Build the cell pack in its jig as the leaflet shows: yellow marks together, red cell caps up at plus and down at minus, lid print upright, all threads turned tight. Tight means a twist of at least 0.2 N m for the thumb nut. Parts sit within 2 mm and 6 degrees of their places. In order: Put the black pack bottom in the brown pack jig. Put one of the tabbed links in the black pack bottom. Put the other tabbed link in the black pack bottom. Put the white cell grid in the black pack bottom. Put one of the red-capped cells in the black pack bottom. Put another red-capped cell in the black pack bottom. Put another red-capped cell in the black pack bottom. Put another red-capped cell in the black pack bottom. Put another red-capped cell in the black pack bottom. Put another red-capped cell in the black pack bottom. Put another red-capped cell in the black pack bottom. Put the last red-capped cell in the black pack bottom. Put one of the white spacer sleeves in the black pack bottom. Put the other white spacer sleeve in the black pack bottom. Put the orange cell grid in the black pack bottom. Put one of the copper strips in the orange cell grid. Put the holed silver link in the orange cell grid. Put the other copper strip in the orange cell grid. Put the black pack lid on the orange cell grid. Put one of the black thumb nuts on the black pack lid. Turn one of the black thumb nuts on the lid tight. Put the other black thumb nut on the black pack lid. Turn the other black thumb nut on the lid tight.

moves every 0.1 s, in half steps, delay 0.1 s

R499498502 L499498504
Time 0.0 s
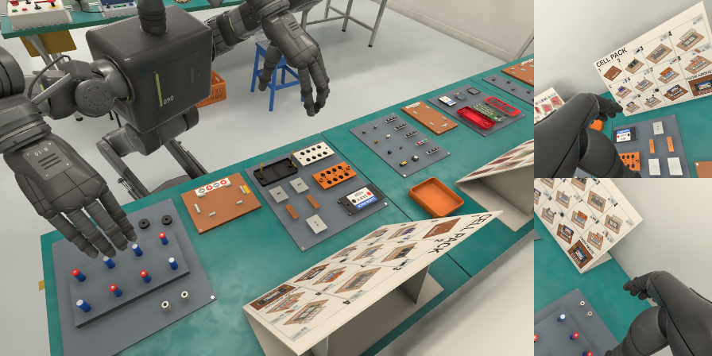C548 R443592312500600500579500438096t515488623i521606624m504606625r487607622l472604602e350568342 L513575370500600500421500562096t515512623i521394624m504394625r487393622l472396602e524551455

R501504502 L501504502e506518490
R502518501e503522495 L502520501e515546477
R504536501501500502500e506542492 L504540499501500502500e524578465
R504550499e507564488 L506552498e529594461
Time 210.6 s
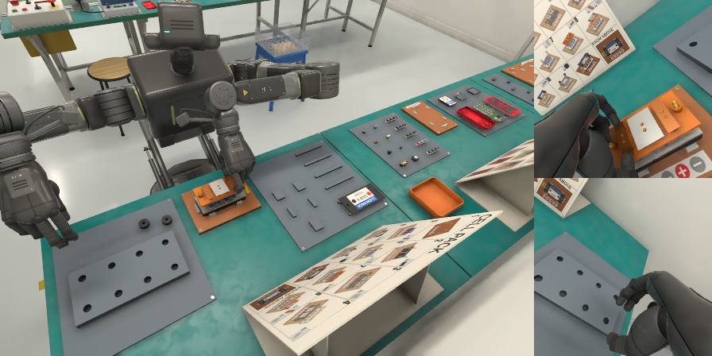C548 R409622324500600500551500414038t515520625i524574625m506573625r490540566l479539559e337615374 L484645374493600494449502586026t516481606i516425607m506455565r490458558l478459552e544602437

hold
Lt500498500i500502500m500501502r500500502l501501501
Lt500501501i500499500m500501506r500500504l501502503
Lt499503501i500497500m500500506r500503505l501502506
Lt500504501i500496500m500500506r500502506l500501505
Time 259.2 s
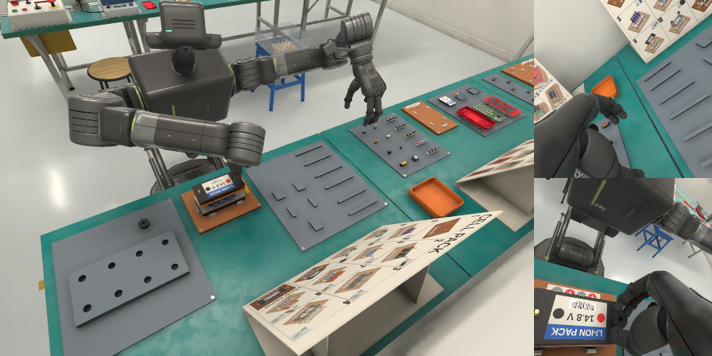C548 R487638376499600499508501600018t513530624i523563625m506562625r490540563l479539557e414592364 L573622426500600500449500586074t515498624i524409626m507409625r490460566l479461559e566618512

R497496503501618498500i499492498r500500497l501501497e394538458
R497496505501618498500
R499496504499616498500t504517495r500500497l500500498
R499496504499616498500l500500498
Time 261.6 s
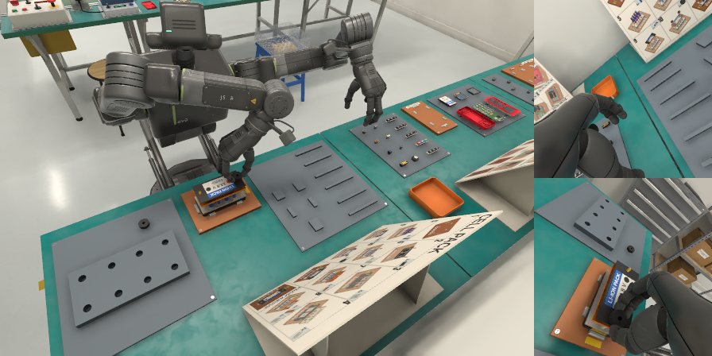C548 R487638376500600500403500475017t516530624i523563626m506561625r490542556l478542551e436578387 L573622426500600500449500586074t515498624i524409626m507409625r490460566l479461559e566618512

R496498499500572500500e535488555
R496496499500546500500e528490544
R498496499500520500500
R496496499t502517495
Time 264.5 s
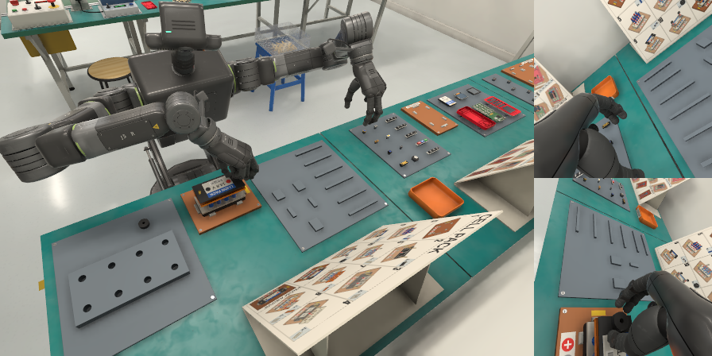C548 R487638376500600499600500508032t515523625i523570626m506570626r490540566l479540559e389606355 L573621426500600500449500586074t515498624i524409626m507409625r490460566l479461559e566618511

R496500499500388500500
R496500501500386500500e585534502
R496498501500388500500e590512511
R496498501500386500500e599498521
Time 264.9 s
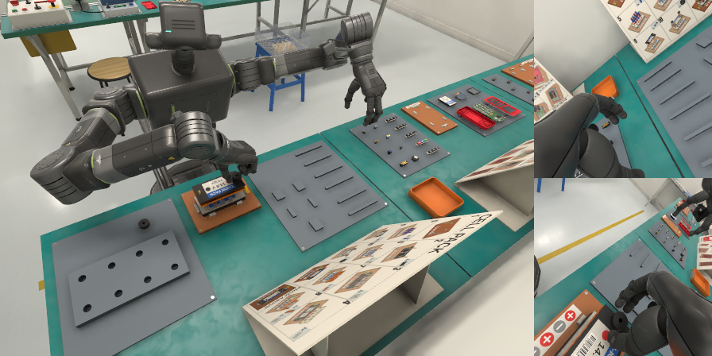C548 R487638376500600500566500575032t515523625i523570626m506570626r490540566l479540559e402617353 L573622426500600500449500586074t515498624i524409626m507409625r490460566l479461559e566618512

R496498501500388500500
R498498501500400500500e592478534
R498500501498418501500e566462532
R496498499496430501500e550440534
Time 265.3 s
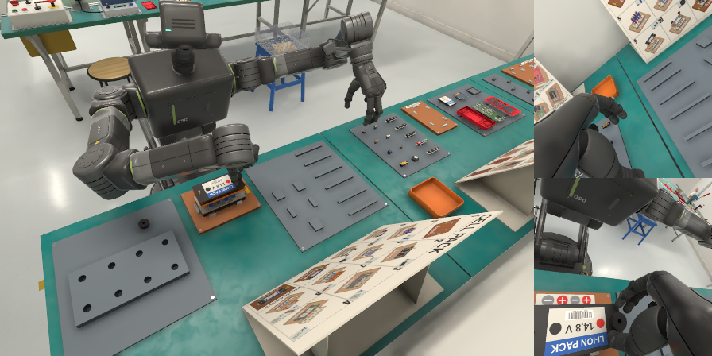C548 R487638376501600501498499600032t515523625i523570626m506570626r490540566l479540559e420616358 L573622426500600500449500586074t515498624i524409626m507409625r490460566l479461559e566618512

R496498501498432501500e541414545
R498496501498434501500e541388562
R498498501498438501500e544382581
R498498501500440500500e550396594
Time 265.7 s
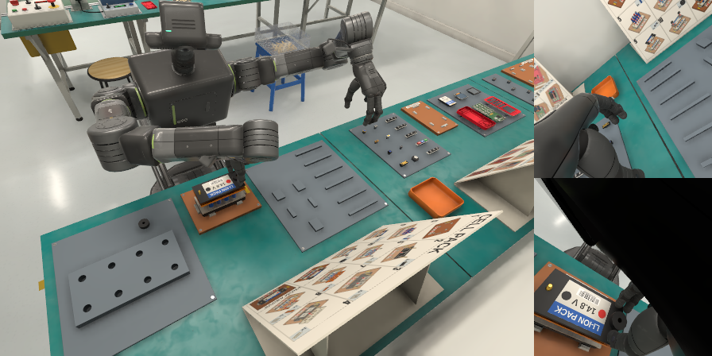C548 R487638376500600500452500588032t515523625i523570626m506570626r490540566l479539559e428600366 L573622426500600500449500586074t515498624i524409626m507409625r490460566l479461559e566618512

R497498497500458500500e540434574
hold
hold
hold
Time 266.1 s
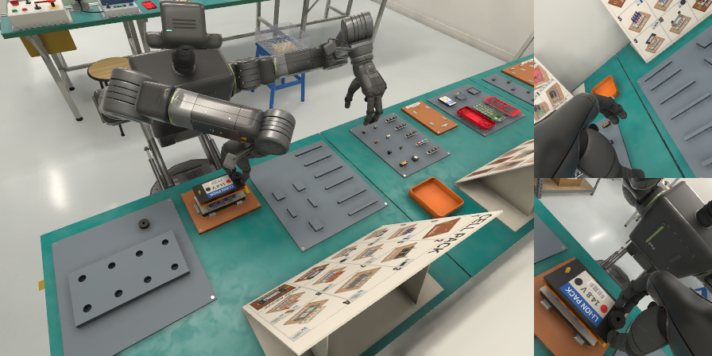C548 R487638376500600500429500570032t515523625i523570626m506570626r490540566l479539559e434585380 L573622427499600500449500586074t515498624i524409626m507409625r490460566l479461559e566618511

hold
R497498503t500506500i500494500m500495500
R497498503500506500500t500507500i500493500m500489500
R496498501499542498500t500507500i500493500m500494500e473514470
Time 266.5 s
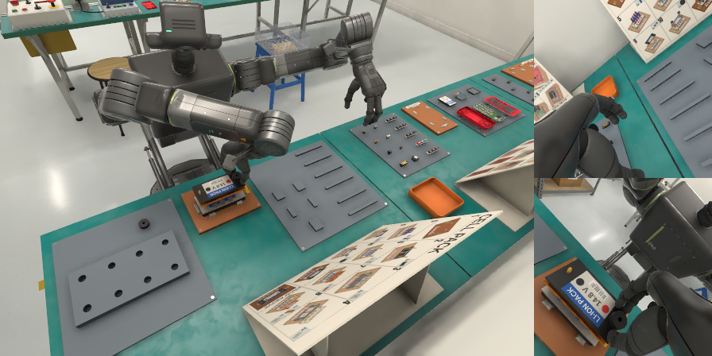C548 R487638376500600500429500571026t515526625i523567626m507567626r490540566l479539559e434585379 L573622426500600500449500586074t515498624i524409626m507409625r490460566l479461559e566618511

R496500501500584500500t500501499i500494499m500494499e442532439
R494500500500612500500t501506498i500497499m500499499r500500499e415540421
R496500501500618500500t503513496i499495498m499496498r500500497l500500498e403544424
R496496501500618500500t504520494i499493497m499494497e391544434
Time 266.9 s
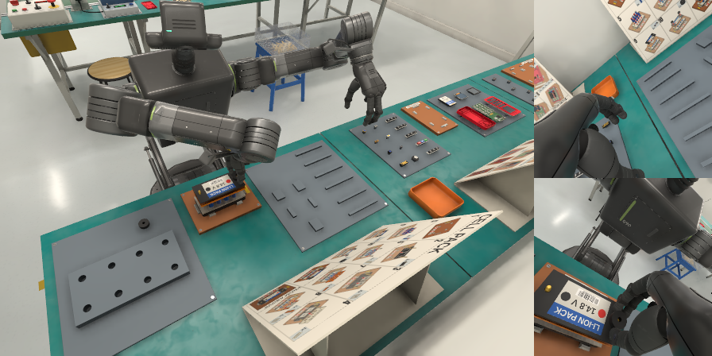C548 R487638376500600499478500598019t513528624i524562626m507562625r490540566l479539559e419591366 L573622426499600500449500586074t515498624i524409626m507409625r490460566l479461559e566618511

R497498503502616499500r500500497l501500497e392548444
R497496503501616498500i499492497r500500497e393544456
R497496503501616498500m500493497r500500497l501500498e401520477
R499496502499618498500t505517495r500500497l500500498
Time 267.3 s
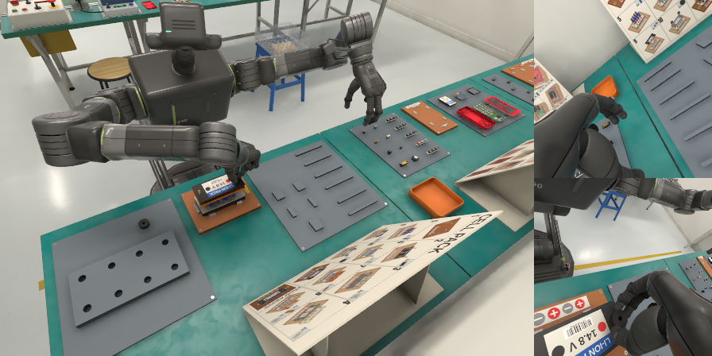C548 R487638376499600500554501584017t513530624i524562625m506562625r490540562l479540556e398598358 L573622426500600500449500586074t515498624i524409626m507409625r490460566l479461559e566618512

R499496504499618498500r500500497l500500498
R499496504499612498500e442416546
R499496504499604498500m500494498r500501497l500501498
R499496502499598498500e492390581
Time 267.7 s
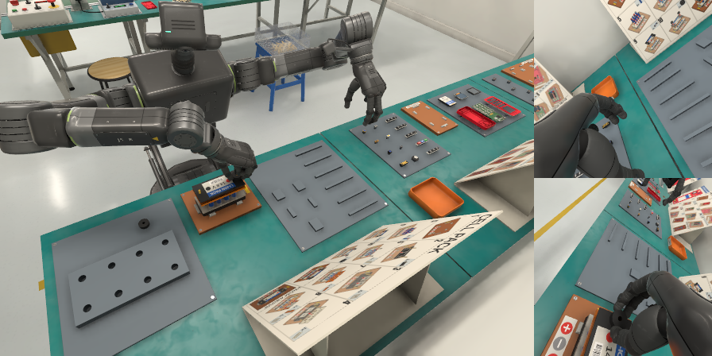C548 R487638376499600500598501521017t514530624i524562625m506561625r490540559l479540554e386583366 L573621426500600500449500586074t515498624i524409626m507409625r490460566l479461559e566618512

R501496502499594498500
R501496502499592498500r499501499l500501499e531404595
R501498502499590498500e541440568
R501498502498590501500e548468541
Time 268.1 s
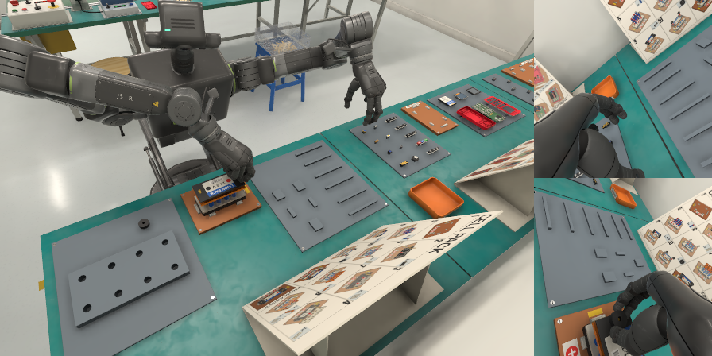C548 R487638376500600501591500458017t514530624i524562625m506561625r490541557l478541552e390565382 L573622426500600500449500586074t515498624i524409626m507409625r490460566l479461559e566618512

R500498500498596501500t505518495r500502499e561488521
R500496500498606501500e578502506
R501496502499614498500e593520490
R502496501499618498500e604538479
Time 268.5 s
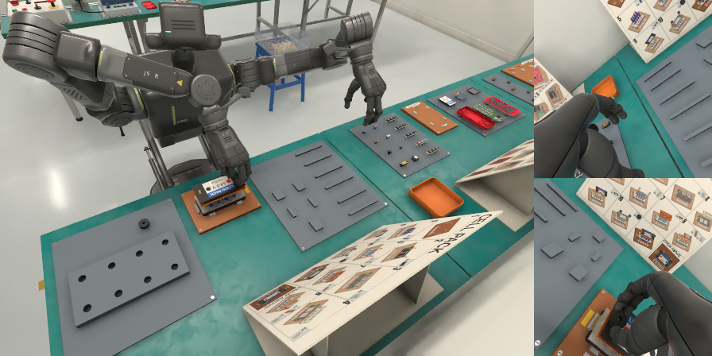C548 R487638376500600501545501411017t514530624i524562625m506562625r490543556l478542551e403565384 L573621426500600500449500586074t515498624i524409626m507409625r490460566l479461559e566618511

R502496499498618501500e607554474
R500496500499618502500e604548493
R498498501501616502500
R498498501500616500500e582536513
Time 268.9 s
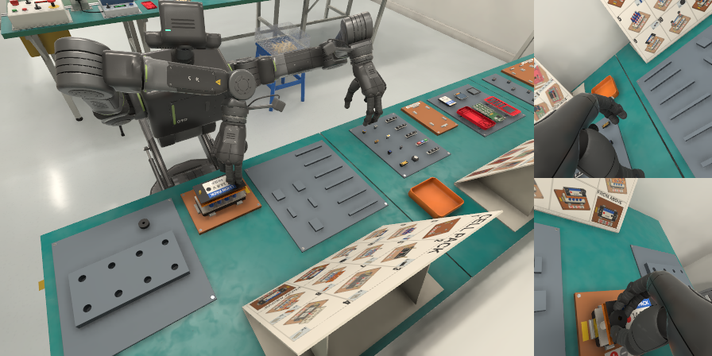C548 R487638376500600501476501403017t514530624i524563625m506562625r490543556l478542551e418572381 L573622426500600500449500586074t515498624i524409626m507409625r490460566l479461559e566618512

R498496501498618501500t505517495i498490497m500493497e572550499
R496498499499616502500e564534514
R496498499501608502500e555508537
R496496499500594500500e541492547
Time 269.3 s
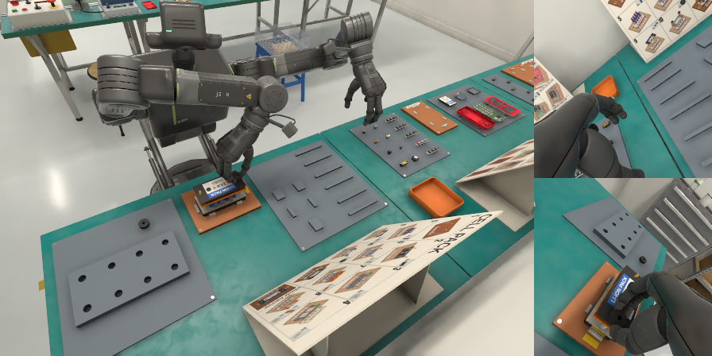C548 R487638376500600500410500457017t515530624i523563625m507561625r490543556l478542551e435579386 L573622426500600500449500586074t515498624i524409626m507409625r490460566l479461559e566618511

R496498499500582500500e538490550
R496496499498564501500e533486553
R498496499498536501500
hold
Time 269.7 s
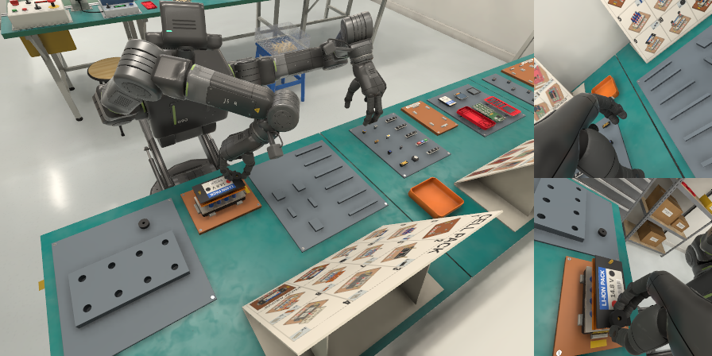C548 R487638376500600500400500507017t515530624i523563625m507561625r490543556l478542551e440576395 L573622426500600500449500586074t515498624i524409626m507409625r490460566l479461559e566618511

hold
R496496499
Rt503514496i499492498m499495498
R496496499500498500500t501505499i500497499m500498499
R496496499500494500500t500499500i500501500m500501500
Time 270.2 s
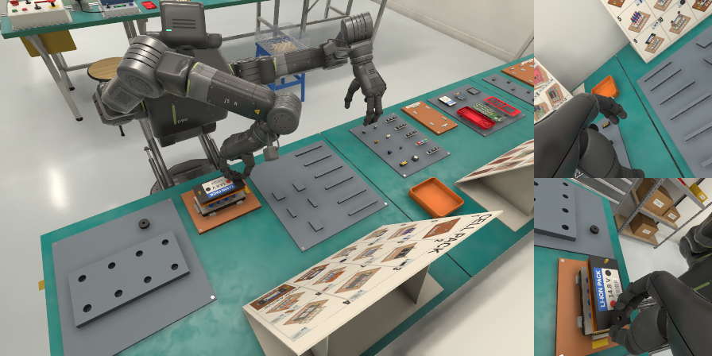C548 R487638376500600500400500509018t515530624i524563625m506562625r490543556l478542551e440576394 L573622426500600500449500586074t515498624i524409626m507409625r490460566l479461559e566618511

R496496499500484500500t500499500i500501500e497502497
R496498499499470498500t500499500i500502500m500502500e492504484
R498498501500438500500t500498500i500502500m500502500e478510464
R498498501500408500500t500496500i500505500m500506500r500499501l500500501e466518443
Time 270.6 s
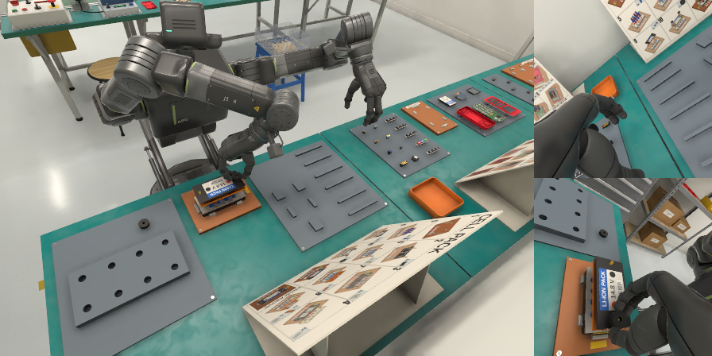C548 R487638376500600500400500494022t515527625i524565625m506564625r490543556l478542551e439576393 L573622426500600500449500586074t515498624i524409626m507409625r490460566l479461559e566618511

R499498502500392500500t500496500i500504500m500507500r500497503e459528430
R500498500499390498500m500505500r500498506l501498505
R500498500499388498500t500499500m500502500r500499506l500499504e444490469
R501496502498388499500r500500503l500499502
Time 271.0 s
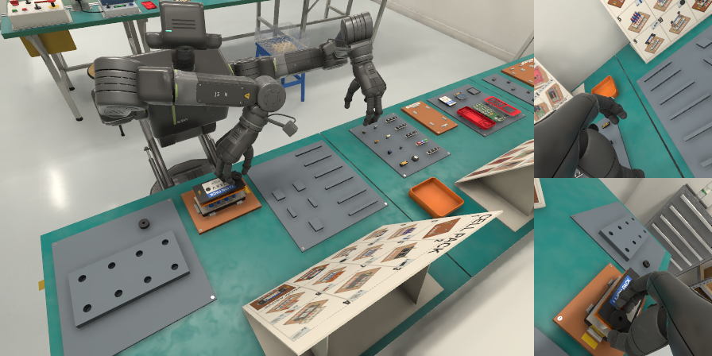C548 R487638376500600501431501428031t515524625i524569625m506570625r490540561l479540555e430579381 L573622426500600500449500586074t515498624i524409626m507409625r490460566l479461559e566618511

R499496502499388498500m500499500r500500502l500500502
R499498502500388500500r500500502
R496498501500390500500
R497498503500388500500r500500502l500500502
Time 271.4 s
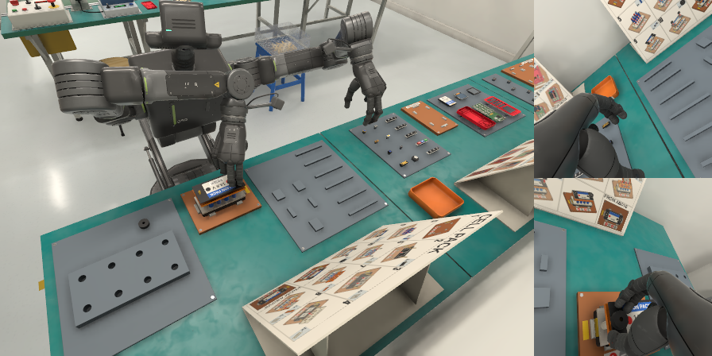C548 R488638376500600500502500400031t515523625i524569625m506570625r490540564l478540557e416578375 L573622426500600500449500586074t515498624i524409626m507409625r490460566l479461559e566618511

R496498501499390498500r500500502
R496500501500388500500e414558448
R496500501500388500500l501499501
R496498501502388499500
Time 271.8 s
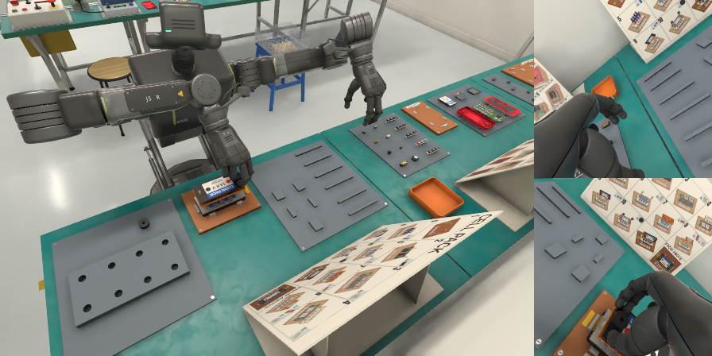C548 R488638376499600500578500437031t515523625i524569625m506570625r490540566l478540559e395590362 L573622426500600500449500586074t515498624i524409626m507409625r490460566l479461559e566619511

R496498501502390499500e455574464
R496498501502392499500
R498498501502392499500e508590469
R498500499502394499500
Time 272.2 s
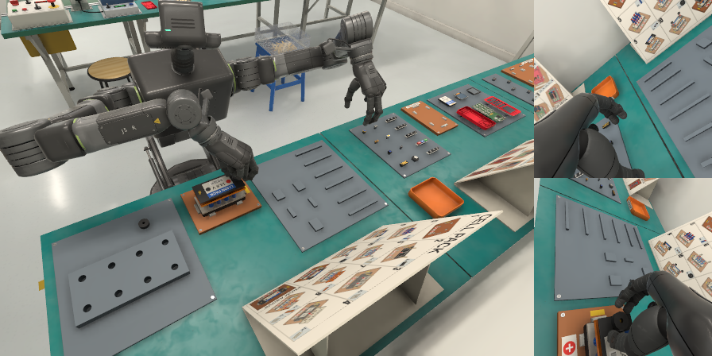C548 R487638377500600499600500498031t515523625i524569625m506570625r490540566l479539560e389600357 L573621426500600500449500586074t515498624i524409626m507409625r490460566l479461559e566618512

R498502499502392499500
R496498501502388499500
R497498503500386500500
R496498501499388498500e591514509
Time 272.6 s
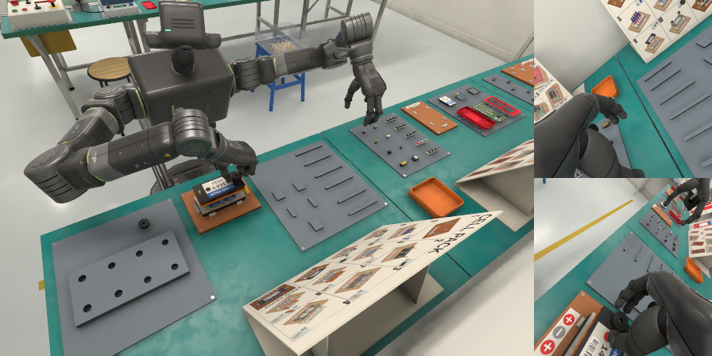C548 R487638376500600500574500567031t515523625i524569625m506569625r490540566l479539560e397615353 L573622426500600500449500586074t515498624i524409626m507409625r490460566l479461559e566618512

R496498501500418500500
R496498501500460500500e533492508
hold
hold
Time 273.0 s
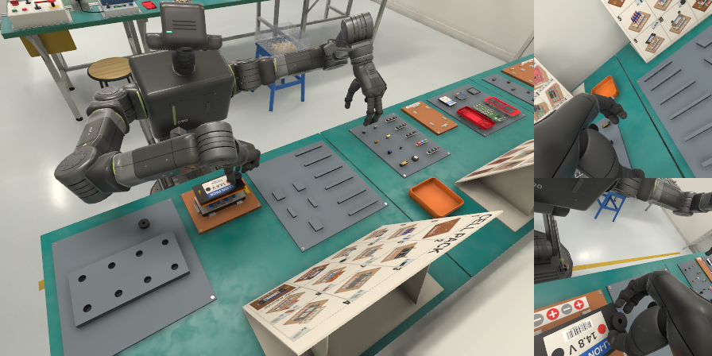C548 R487638376500600500536500593031t515523625i524569625m506569625r490540566l479539560e409617354 L573621426500600500449500586074t515498624i524409626m507409625r490460566l479461559e566618512

R498498501500500500500
hold
hold
Rt500505500i500496500m500497500
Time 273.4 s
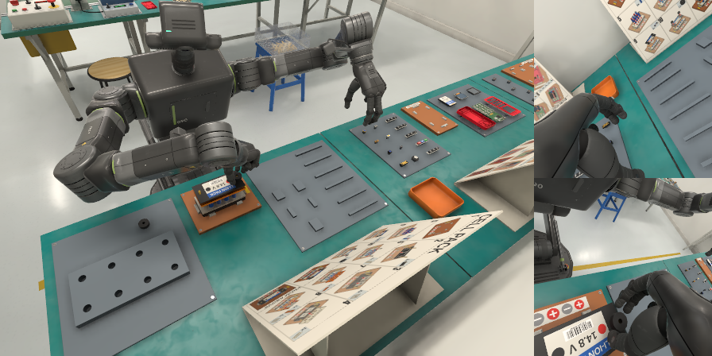C548 R487638376500600501536499593031t515523625i524569625m506569625r490540566l479539560e410617354 L573622426500600500449500586074t515498624i524409626m507409625r490460566l479461559e566618512

R496498501500506500500t500506500i500491500m500491500
R498498501498542501500t500506500i500495500m500493500
R498498501498584501500t500501499i500495500m500495500e427488490
R496498501500608500500t501505499i500499500m500499500
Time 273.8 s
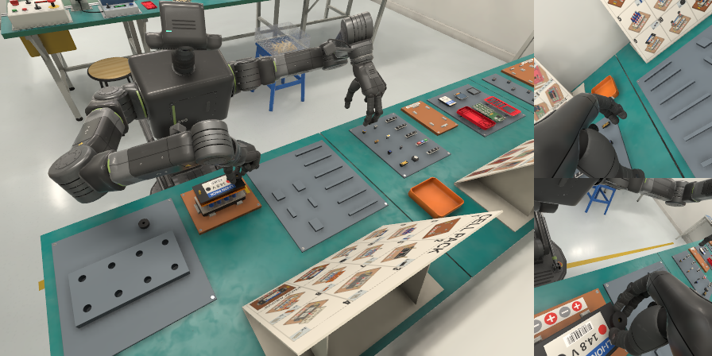C548 R487638376499600499560501580021t514527625i524563626m506563626r490540566l479539560e403616353 L573622426499600500449500586074t515498624i524409626m507409625r490460566l479461559e566618512

R496498501501612498500t502511497i499496499m500496498r500500498l500500498e416460502
R499498502501610498500t502517495i499493497m499493496r500500497
R501496502499610498500t503517495i499492497m499491496r500500497l501500497
R501496502500608500500t503517495r500500497
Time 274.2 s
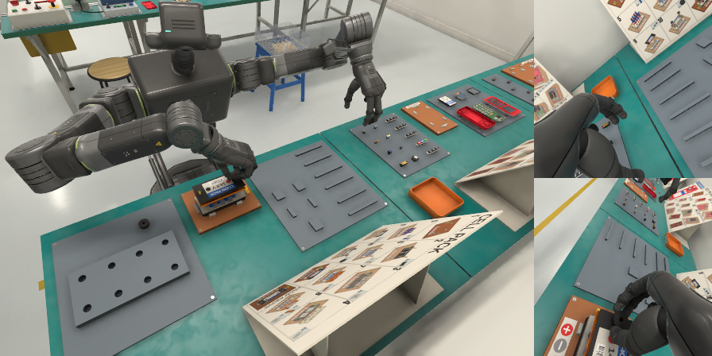C548 R487638376500600500599500516018t514530624i524561625m506563625r490540563l479539557e389606355 L573622426500600500449500586074t515498624i524409626m507409625r490460566l479461559e566618512

R500496500499604498500r500500497l501501497
R498496501499574498500r500500497e508444523
R498496501499536498500r500500497l500500498
Rr500501497l500500498
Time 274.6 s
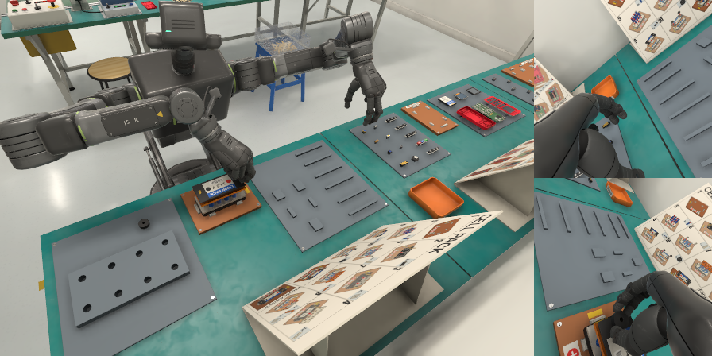C548 R488638376500600500594500466017t514530624i524561625m506563625r490540560l479540554e389596359 L573622427499600500449500586074t515498624i524409626m507409625r490460566l479461559e566619511

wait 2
Rt504516495m500491496r499501498l500501498
hold
R498494501
Rr500501499l500501499
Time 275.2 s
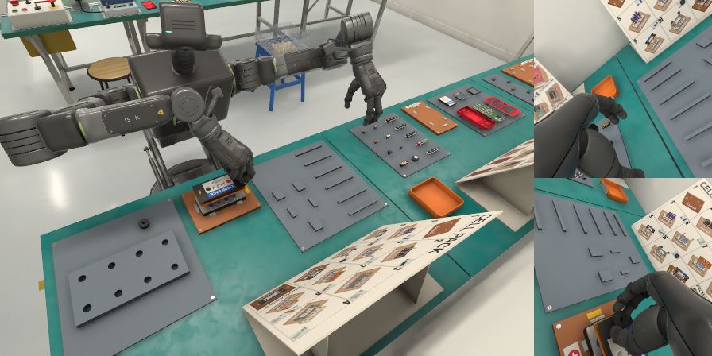C548 R488638376500600500594500465017t514530624i524561625m506563625r490542557l478541551e389596359 L573622426500600500449500586074t515498624i524409626m507409625r490460566l479461559e566618511

hold
hold
R498496501500502500500t503510498i499495499m500494498
R498496501500506500500t500502500i500499500m500499500
R498496501500518500500t500499500i500501500m500501500
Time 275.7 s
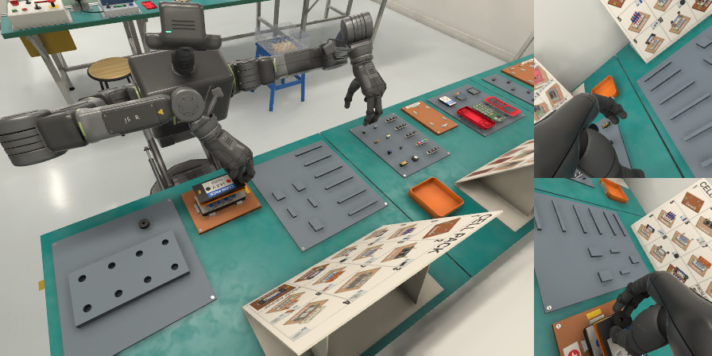C548 R488638376500600500594500465018t514529624i524561625m506563625r490542556l478542551e389596359 L573622426500600500449500586074t515498624i524409626m507409625r490460566l479461559e566618511

R498496501500532500500t500499500i500502500m500502500
R498498501500554500500t501499499i500502499m500502499
R498498501500566500500t501499500i500503500m500503500
R498498501500548500500t501496500i500506500m500504500r500498502l500499501
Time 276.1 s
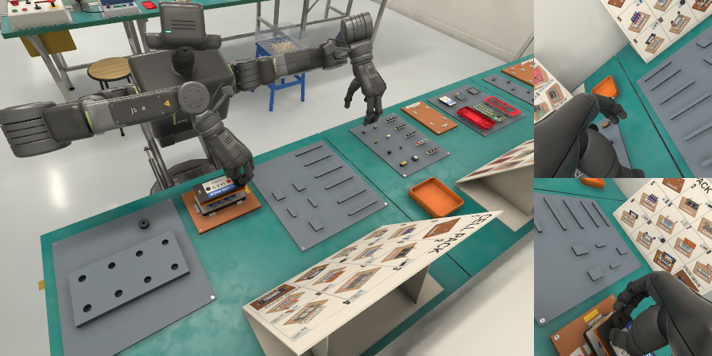C548 R488638376500600500577500436024t514527624i525564625m506566625r490542556l478542551e394590362 L573622426500600500449500586074t515498624i524409626m507409625r490460566l479461559e566618511

Rt501497500r500499504l501498505
R496500499500504500500i499503500m500502500r500499504l500499504
R496498501m500501500r500499507l501498504
Rr500499505l501499504
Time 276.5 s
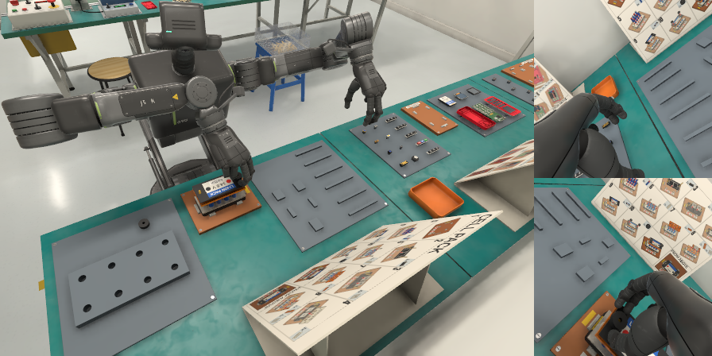C548 R488638376500600500570500429030t515524624i524569625m506569625r490540561l478540555e396588363 L573622426500600500449500586074t515498624i524409626m507409625r490460566l479461559e566618511

Ri500501500r500500504l501500504
Rr500500502
Rt500502500i500498500m500498500
R498500499t500508500i500492500m500492500r500500501l500500501
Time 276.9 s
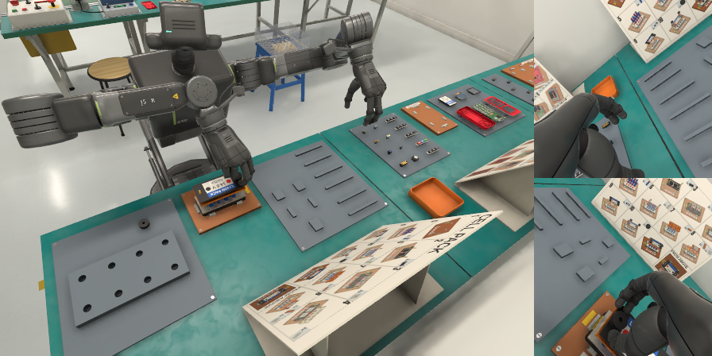C548 R488638376500600500571500429030t515524624i524569625m506569625r490540566l479539559e396588363 L573622426500600500449500586074t515498624i524409626m507409625r490460566l479461559e566618511

R498502499t500501500i500499500m500499500
Rt501508498i499497499m500496498r500500499l500500499
R498500501500502500500t501516495i499494498m500493497r500500497l500500497
R498498501500512500500t502522493i499490497m500490496l501500497
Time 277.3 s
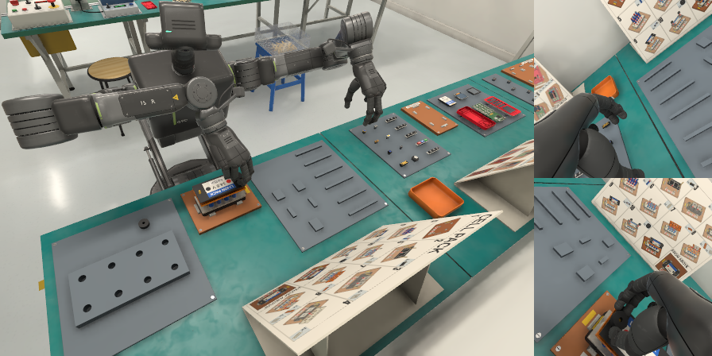C548 R488638376500600500570500429019t515530623i523563624m506564624r490540565l479539558e396588363 L573622426500600500449500586074t515498624i524409626m507409625r490460566l479461559e566618511

R498498501500524500500t501517495i499494499m500492498r500500497l501501497e518480514
R498498501500530500500t502518495m499491497r500500497
R498498501500532500500t502519494i499494498m499490496r500500497l500500498
R498498499500534500500t503520494i499492498m499488496r500500497l500500498
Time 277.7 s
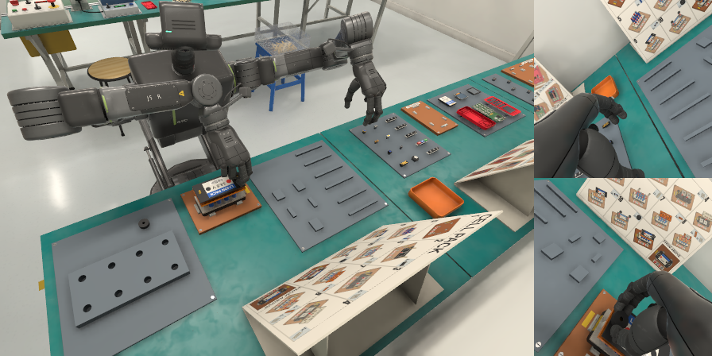C548 R488638376500600501559500419017t514531623i523562624m506564625r490540561l479540555e399585365 L573622427500600500449500586074t515498624i524409626m507409625r490460566l479461559e566619511

R498498499498534501500t503520493l500500498
R498498499498532501500r500501497l500501498
R498498499500532500500
R498498499500532500500
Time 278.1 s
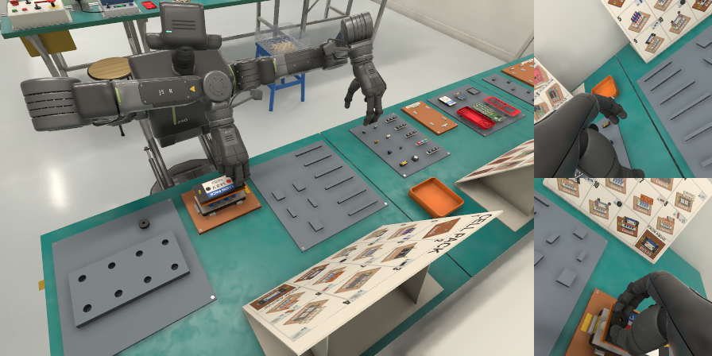C548 R488638376500600500536500407017t514531624i523561625m506563625r490541558l479541552e405582368 L573622427500600500449500586074t515498624i524409626m507409625r490460566l479461559e566618511

R498498499500534500500t504521493r500501499l500501499
R498498501500532500500
R498498501500532500500e529488517
R498498501500532500500r499501499l500500499
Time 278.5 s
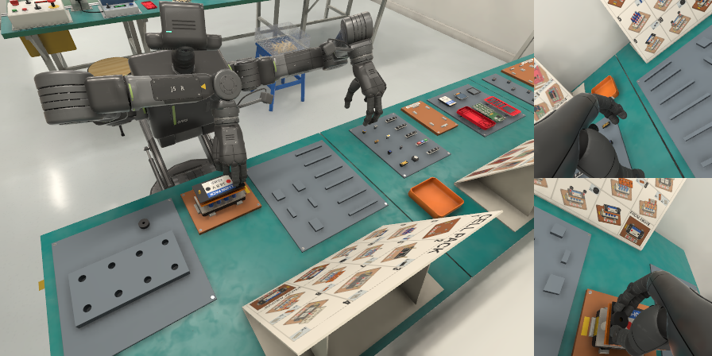C548 R488638376500600500514500401017t514530624i523561625m506563625r490542557l478542551e411580371 L573622426500600500449500586074t515498624i524409626m507409625r490460566l479461559e566618511

R498498501500534500500
R498498499500532500500
R498498499500530500500
R498498501500520500500
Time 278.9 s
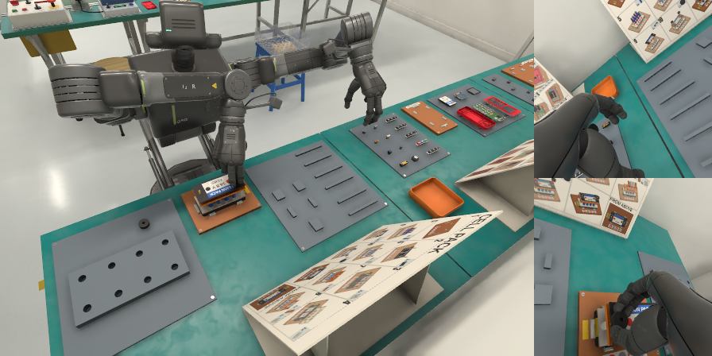C548 R488638376500600500495500400017t514531624i523561625m506563625r490542556l478542551e415579373 L573622426500600500449500586074t515498624i524409626m507409625r490460566l479461559e566618511

R496498501
hold
hold
hold
R498498501500508500500
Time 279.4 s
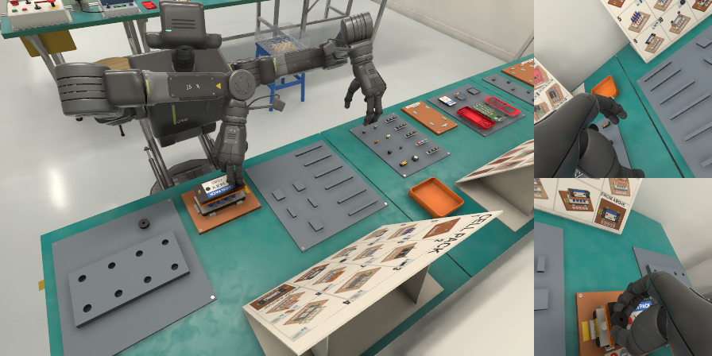C548 R488638376500600500489500401017t514531624i523561625m506564625r490542556l478542551e417579374 L573622426500600500449500586074t515498624i524409626m507409625r490460566l479461559e566618511

R498498499500516500500t506521493m500489495r500501500
R498498499500520500500
R496498501500520500500
R496498501500520500500e516496512
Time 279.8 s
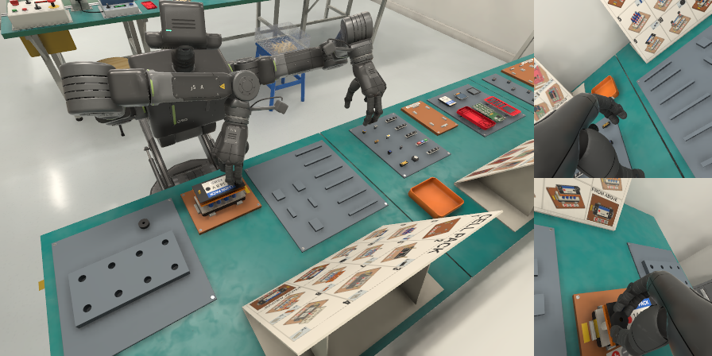C548 R488638376500600500479500402017t514530624i523561625m506564625r490543556l478542551e418579375 L573622426500600500449500586074t515498624i524409626m507409625r490460566l479461559e566618511

R498498501500520500500
R498498501500520500500
R498498501499518498500
R496498501500518500500
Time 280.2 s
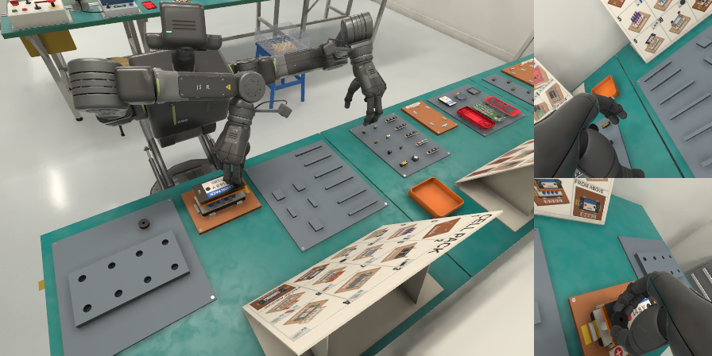C548 R488638376500600500465500406017t514531624i523561625m506564625r490543556l478542551e422578377 L573622426500600500449500586074t515498624i524409626m507409625r490460566l479461559e566618511

R496498501500518500500
R498498499500514500500t507521493
hold
hold
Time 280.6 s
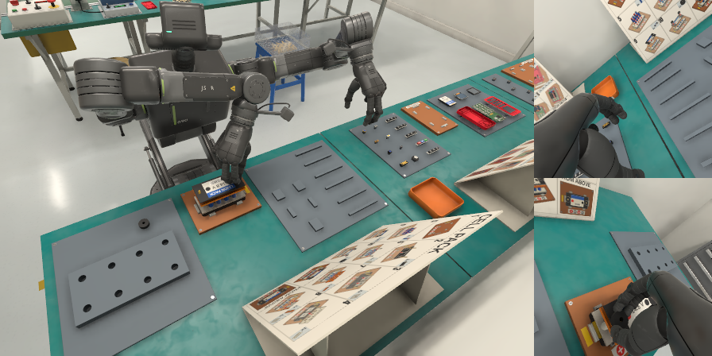C548 R488638376500600500457500410017t514531624i523561625m506564625r490543556l478542551e423578378 L573622426500600500449500586074t515498624i524409626m507409625r490460566l479461559e566618511

hold
R498498501500506500500
R498498501500514500500
R496498501500518500500
